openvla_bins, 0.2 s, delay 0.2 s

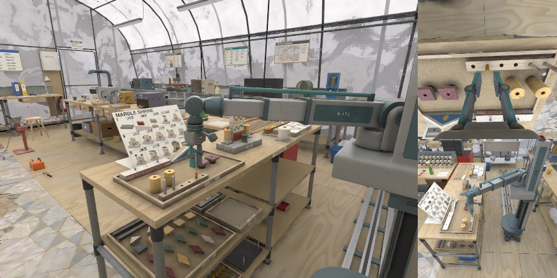R -52 94 897, 1 96 27, -65 21 -73, 25. Base. Camera 1294, 0 -96 -27

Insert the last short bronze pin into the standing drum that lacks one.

128 137 131 128 128 128 66 128 128 128
